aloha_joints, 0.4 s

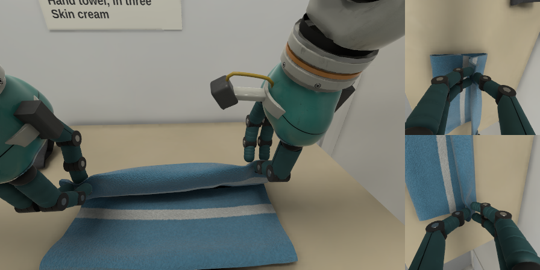R joints 80 53 -77 127 51 -81 94, 428 -97 892, 43 6 -90, 90 1 43, 0, tips 0 -12 145, 12 5 147, -12 6 147. L joints 77 61 -79 135 -131 81 97, 397 147 883, 42 -3 -91, 91 2 42, 0, tips 0 10 147, 12 -6 147, -12 -7 147. Torso joints 475. Base. Head -3 29. Camera 199 -4 1055, 88 -4 -48, -5 -100 0
[1.345, 1.065, -1.379, 2.364, -2.287, 1.416, 1.685, 0.00, 0.000, 0.010, 0.147, 0.012, -0.006, 0.147, -0.012, -0.007, 0.147, 1.399, 0.920, -1.351, 2.223, 0.895, -1.421, 1.646, 0.00, 0.000, -0.012, 0.145, 0.012, 0.005, 0.147, -0.012, 0.006, 0.147, 0.475, 0.000, 0.000, 0.000, -0.051, 0.499]

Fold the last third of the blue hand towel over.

[1.260, 0.968, -1.495, 2.423, -2.545, 1.528, 1.831, 0.00, 0.000, -0.005, 0.140, 0.012, 0.004, 0.142, -0.012, 0.003, 0.142, 1.319, 0.858, -1.445, 2.321, 0.667, -1.530, 1.795, 0.00, 0.000, 0.000, 0.140, 0.012, -0.006, 0.142, -0.012, -0.004, 0.142, 0.475, 0.000, 0.000, 0.000, -0.050, 0.498]
